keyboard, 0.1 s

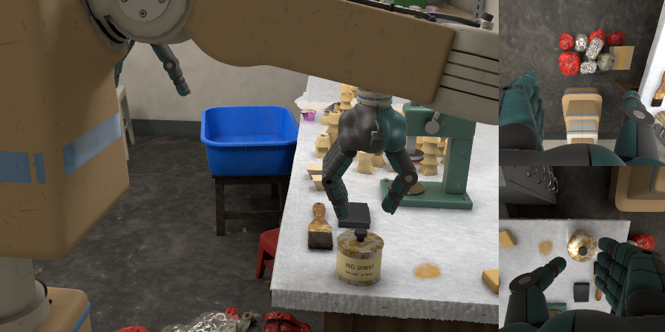R 211 421 945, -1 100 1, -99 -2 14, 59, tips 0 -44 180, 43 41 184, 14 41 184, -14 41 184, -43 41 184. L -253 293 1328, 0 100 0, 99 0 -13, 156, tips 0 97 180, 43 -93 183, 14 -93 183, -14 -93 183, -43 -93 183. Camera 582, 0 35 94, 100 0 0

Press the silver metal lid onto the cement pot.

R> d2 r14 w3 x1
